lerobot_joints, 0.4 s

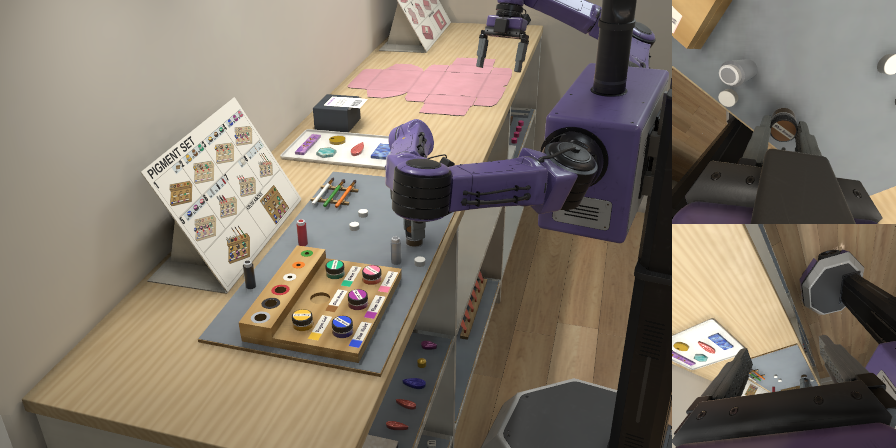R joints 138 89 69 105 71 134 69, 401 -393 236, 2 39 -92, -100 6 0, 94. L joints 109 58 69 128 -56 -95 142, 392 178 46, -1 -1 -100, 72 -70 0, 37. Torso joints 669. Base. Camera -207 1497 885, 45 -75 -49, -87 -49 -6
{"right_j1.pos": 137.6, "right_j2.pos": 89.0, "right_j3.pos": 68.9, "right_j4.pos": 104.7, "right_j5.pos": 70.5, "right_j6.pos": 133.8, "right_j7.pos": 69.1, "right_grip.pos": 100, "left_j1.pos": 108.7, "left_j2.pos": 57.5, "left_j3.pos": 68.7, "left_j4.pos": 127.7, "left_j5.pos": -55.9, "left_j6.pos": -94.8, "left_j7.pos": 142.2, "left_grip.pos": 39, "t1.pos": 669.1, "forward.pos": 0.0, "left.pos": 0.0, "turn_left.pos": 0.0}

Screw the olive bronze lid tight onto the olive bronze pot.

{"right_j1.pos": 137.6, "right_j2.pos": 88.6, "right_j3.pos": 68.8, "right_j4.pos": 104.4, "right_j5.pos": 70.6, "right_j6.pos": 133.8, "right_j7.pos": 69.1, "right_grip.pos": 100, "left_j1.pos": 102.7, "left_j2.pos": 57.8, "left_j3.pos": 73.7, "left_j4.pos": 127.1, "left_j5.pos": -57.0, "left_j6.pos": -97.9, "left_j7.pos": 99.0, "left_grip.pos": 0, "t1.pos": 667.6, "forward.pos": 0.0, "left.pos": 0.0, "turn_left.pos": 0.0}
